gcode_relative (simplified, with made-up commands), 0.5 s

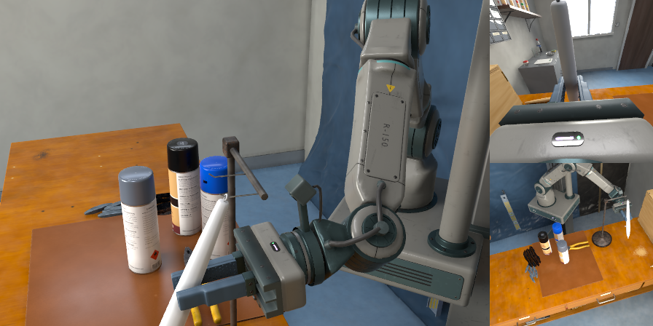R 151 718 1186, 71 70 -10, 70 -71 -1, 23. Camera -126 1104 1575, 42 -79 -45, -89 -46 0

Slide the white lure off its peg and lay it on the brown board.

G91 G1 X4.3 Y2.5 Z1.9 A2.2 B-2.4 C0.3 S17.5
